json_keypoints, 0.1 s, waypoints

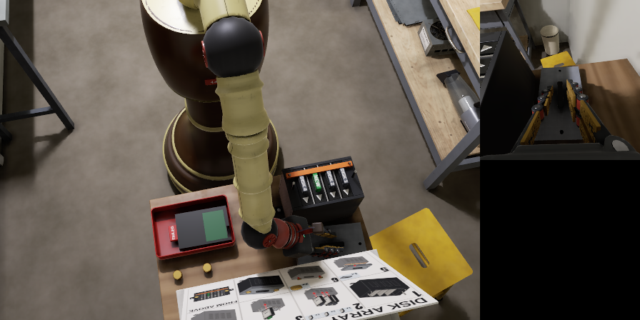R 701 240 80, 2 70 -71, 100 -4 -1, 31. Base. Camera 978 -26 1260, -42 5 -90, 15 99 -2
{"arm": {"points": [698.7, 155.4, 164.7, 675.3, 241.0, 79.9, 726.5, 238.9, 79.2]}, "base": [0.0, 0.0, 0.000]}

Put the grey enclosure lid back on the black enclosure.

{"arm": {"points": [699.0, 155.5, 150.7, 675.9, 240.8, 65.8, 725.8, 239.1, 65.3]}, "base": [0.0, -0.8, 0.000]}
